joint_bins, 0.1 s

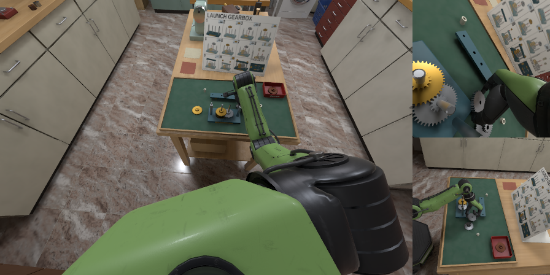R joints 24 18 88 -94 0, 535 -344 33, -34 -23 -91, 93 -22 -29, 32, tips 15 15 124, 15 80 125, 6 44 72, -10 40 64. Torso joints 685. Base. Camera 110 -18 639, 43 -13 -89, -29 -96 0

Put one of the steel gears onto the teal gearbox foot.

128 128 129 127 128 44 128 128 128 128 128 128 128 128 127 128 128 127 128 128 128 128
